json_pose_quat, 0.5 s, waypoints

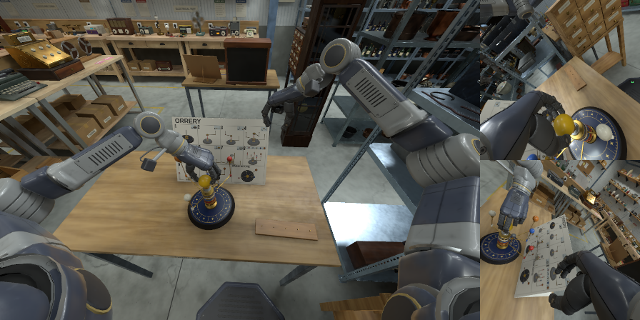R 580 -98 1173, 0 0 -100, 45 89 0, 38, tips 15 20 124, 24 73 125, 6 73 125, -10 40 66, -21 39 60. L 435 138 1043, 1 0 -100, 1 100 0, 37, tips 14 -19 124, 23 -71 125, 6 -71 125, -10 -43 56, -22 -42 51. Base. Camera 111 5 1484, 69 3 -72, 4 -100 0
{"right": {"position": [0.580, -0.098, 1.173], "rotation": [0.002, 0.233, 0.972, -0.001], "gripper": 0.038, "thumb": [0.015, 0.020, 0.124], "index": [0.024, 0.073, 0.125], "middle": [0.006, 0.073, 0.125], "ring": [-0.010, 0.040, 0.066], "little": [-0.021, 0.039, 0.060]}, "left": {"position": [0.435, 0.138, 1.043], "rotation": [0.007, 0.003, 1.000, -0.001], "gripper": 0.037, "thumb": [0.014, -0.019, 0.124], "index": [0.023, -0.071, 0.125], "middle": [0.006, -0.071, 0.125], "ring": [-0.010, -0.043, 0.056], "little": [-0.022, -0.042, 0.051]}, "base": [0.000, 0.000, 0.000]}

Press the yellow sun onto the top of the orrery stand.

{"right": {"position": [0.582, -0.098, 1.173], "rotation": [0.001, 0.233, 0.972, -0.001], "thumb": [0.015, 0.019, 0.124]}, "left": {"position": [0.436, 0.138, 1.027], "rotation": [0.003, 0.005, 1.000, 0.000], "gripper": 0.022, "thumb": [0.019, -0.064, 0.106], "index": [0.021, -0.050, 0.118], "middle": [0.005, -0.050, 0.117], "ring": [-0.011, -0.042, 0.056], "little": [-0.021, -0.041, 0.052]}}
